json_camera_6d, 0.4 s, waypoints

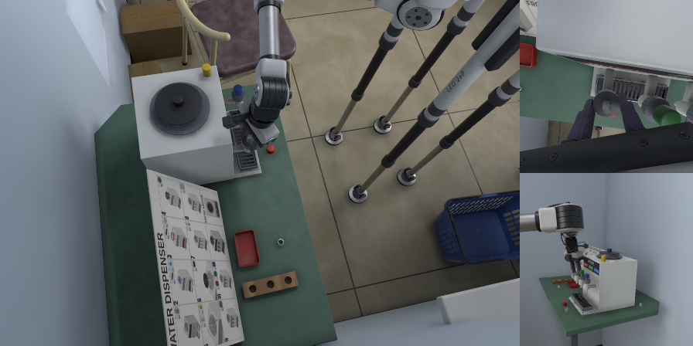R -28 -87 1047, -24 39 89, -55 -81 21, 36. Base. Camera 1121, 5 -35 -94
{"arm": {"position": [-0.028, -0.087, 1.047], "rotation": [-0.803, 0.438, -0.405, -0.547, -0.812, 0.206], "gripper": 0.036}, "base": [0.000, 0.000, 0.000]}

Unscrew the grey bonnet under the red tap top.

{"arm": {"position": [-0.029, -0.087, 1.046], "rotation": [-0.431, 0.782, -0.451, -0.867, -0.498, -0.035], "gripper": 0.047}, "base": [0.000, 0.000, 0.000]}
